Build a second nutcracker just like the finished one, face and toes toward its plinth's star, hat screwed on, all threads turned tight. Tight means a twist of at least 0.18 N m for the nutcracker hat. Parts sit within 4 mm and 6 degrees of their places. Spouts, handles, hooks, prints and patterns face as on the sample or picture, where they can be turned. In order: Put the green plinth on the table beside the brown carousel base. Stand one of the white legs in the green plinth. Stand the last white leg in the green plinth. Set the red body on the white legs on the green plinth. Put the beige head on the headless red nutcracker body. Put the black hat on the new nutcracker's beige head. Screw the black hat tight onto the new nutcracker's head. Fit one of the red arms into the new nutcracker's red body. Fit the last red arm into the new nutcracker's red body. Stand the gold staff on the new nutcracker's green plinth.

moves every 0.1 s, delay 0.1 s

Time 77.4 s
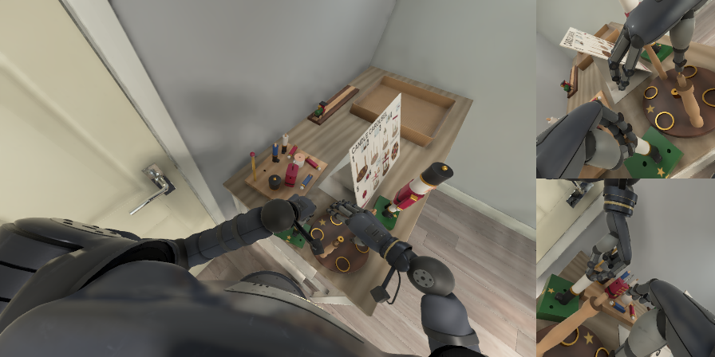C556 R557637300486588545443456569096t515488623i521606624m504606625r487607622l472604602e585620186 L527642305500600500429500430000t514461624i524446624m505452621r491460562l479460556e440632276 E517556

L500503501499493500500t505473487r500500497l500499498
L500503501500496501500
Lr499499498l500499498
hold
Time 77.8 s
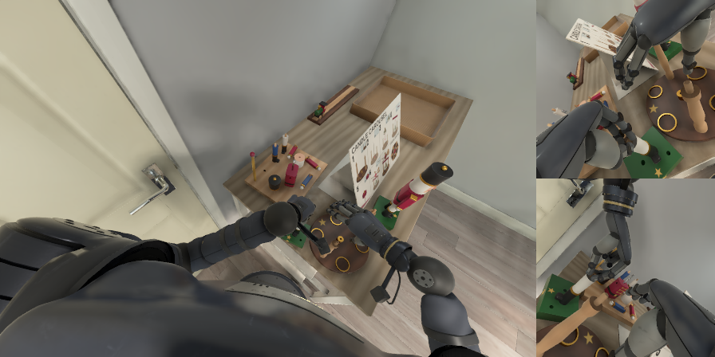C556 R557637300486588545443456569096t515488623i521606624m504606625r487607622l472604602e585620186 L527643305500600499435500424000t513459623i524446624m505452621r491460559l479459554e441633274 E517556

hold
L500501501500499500500t505478489i498509496m500502498
L500499501t503493496i499499499m501492501r500500502l501501502
Lt502512501i501488501m501482504r500501506l500501503
Lt501520502i501486501m501480504l501502506
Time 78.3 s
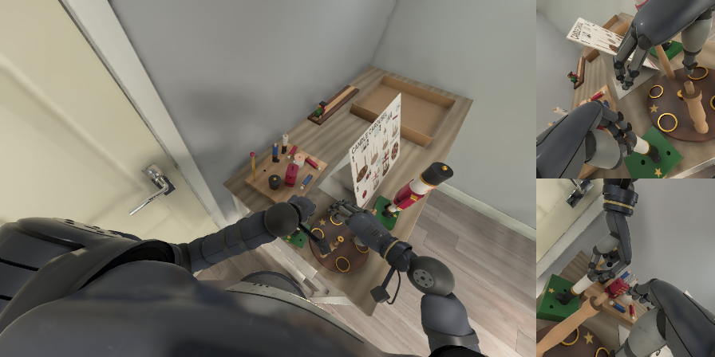C556 R557637299486588545443456569096t515488623i521606624m504606625r487607622l472604602e585620185 L527642305500600500436500423000t514457622i524444624m505450621r490459558l478459553e442633273 E517556

L500504501500502500500t500521503i500487501m501480504l500501505
L501510501500504501500t500511501i499490501m501485502r500500502l500501504
L501512501499505501500i499497500m500496500r500500502l500500502
L501511501499505501500t500490500i499504500m500505500r500500502
